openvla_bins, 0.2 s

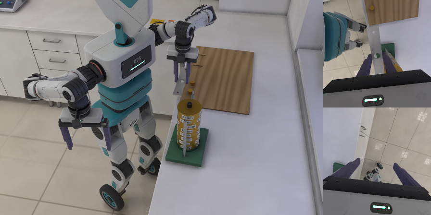R -256 136 1205, 3 74 68, -100 -2 6, 128. L 92 -127 1542, 2 73 69, 97 16 -19, 39. Base. Camera 1265, -3 -73 -68

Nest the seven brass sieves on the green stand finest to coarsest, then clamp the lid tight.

128 128 128 128 128 128 255 134 153 91 128 128 127 56 128 128 128
